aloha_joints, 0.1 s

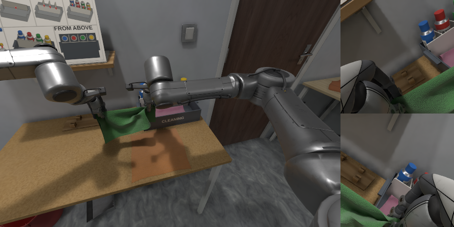R joints 80 49 -68 122 52 -87 91, 637 -58 195, 4 7 -100, 100 1 4, 0, tips 16 39 135, 26 54 136, 5 55 137, -11 51 131. L joints 100 63 -88 107 -110 64 -104, 630 134 192, 4 -7 -100, -100 -2 -3, 0, tips 19 -50 131, 25 -63 135, 7 -58 135, -11 -54 132. Torso joints 605. Base. Head -15 38. Camera 140 -22 546, 76 -20 -62, -26 -97 0
[1.744, 1.094, -1.529, 1.869, -1.912, 1.115, -1.815, 0.00, 0.019, -0.050, 0.131, 0.025, -0.063, 0.135, 0.007, -0.058, 0.135, -0.011, -0.054, 0.132, 1.397, 0.857, -1.195, 2.137, 0.910, -1.515, 1.585, 0.00, 0.016, 0.039, 0.135, 0.026, 0.054, 0.136, 0.005, 0.055, 0.137, -0.011, 0.051, 0.131, 0.605, 0.000, 0.000, 0.000, -0.262, 0.663]

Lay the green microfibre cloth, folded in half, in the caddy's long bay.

[1.766, 1.032, -1.524, 1.828, -1.905, 1.135, -1.794, 0.00, 0.022, -0.077, 0.116, 0.022, -0.044, 0.127, 0.006, -0.046, 0.129, -0.011, -0.054, 0.132, 1.391, 0.923, -1.185, 2.144, 0.928, -1.479, 1.542, 0.00, 0.022, 0.081, 0.114, 0.019, 0.032, 0.125, 0.006, 0.040, 0.128, -0.011, 0.052, 0.132, 0.601, 0.000, 0.000, 0.000, -0.262, 0.663]
